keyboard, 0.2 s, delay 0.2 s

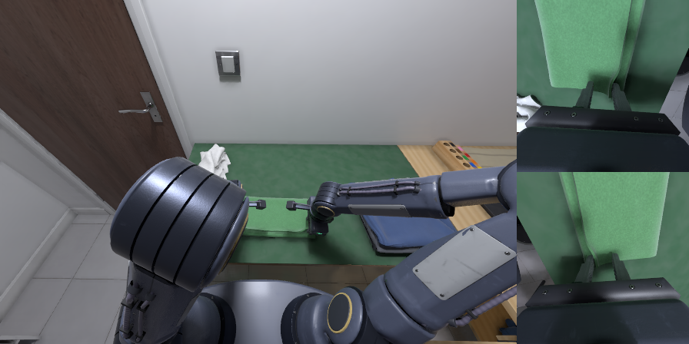R 181 623 298, 0 99 16, 7 -16 98, 34. L -78 622 314, 0 99 16, -7 16 -98, 35. Base. Head 0 49. Camera 1462, 0 75 66, 100 0 0

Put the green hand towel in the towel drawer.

R> f1 s12 k3 x1 L> f1 s13 k3 x1
